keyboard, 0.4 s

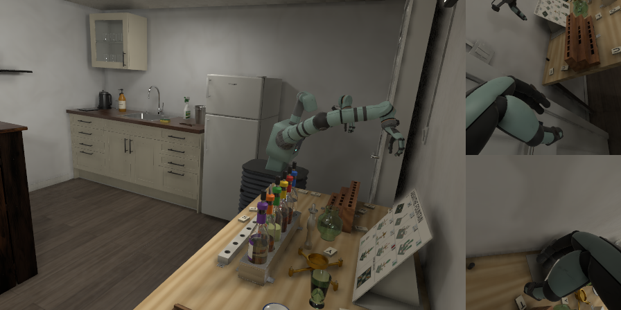R 752 289 1333, -1 100 -1, 20 -1 -98, 32, tips 12 17 105, 18 61 105, 4 62 105. L 752 289 1910, 0 100 0, -23 0 97, 32, tips 13 -17 105, 18 -62 105, 3 -62 106. Base. Camera 1448, 2 25 97, 100 -6 0

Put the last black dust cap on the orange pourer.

B 56 -7 0.0
